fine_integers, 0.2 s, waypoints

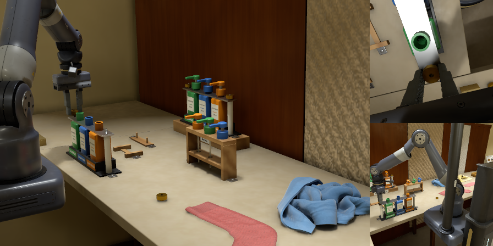R 361 393 143, 0 0 -100, -100 -2 0, 26. Base. Camera -243 -1394 549, 48 85 -24, 87 -50 -3
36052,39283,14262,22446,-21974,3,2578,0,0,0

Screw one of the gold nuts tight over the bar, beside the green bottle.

36043,39317,13805,22447,-21968,9,142,5,-12,0
